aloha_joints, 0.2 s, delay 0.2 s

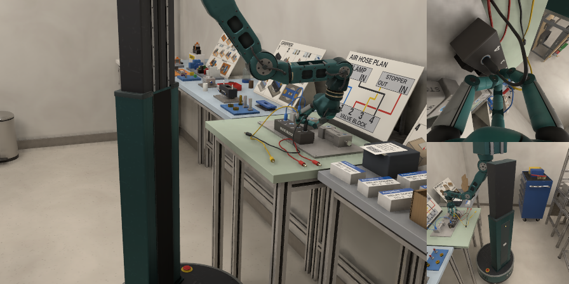R joints -33 28 66 8 -100 -132, 340 280 71, -73 20 -65, -63 15 76, 1, tips 0 3 146, 10 6 152, -10 6 152. Torso joints 791. Base. Camera 760 -1366 535, -40 86 -31, 90 43 1
[-0.567, 0.490, 1.154, 0.131, -1.741, -2.303, 0.01, 0.000, 0.003, 0.146, 0.010, 0.006, 0.152, -0.010, 0.006, 0.152, 0.791, 0.000, 0.000, 0.000]

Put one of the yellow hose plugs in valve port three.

[-0.677, 0.372, 1.440, -0.091, -1.735, -2.231, 0.27, 0.000, 0.020, 0.131, -0.028, -0.016, 0.116, 0.026, -0.015, 0.117, 0.791, 0.000, 0.000, 0.000]
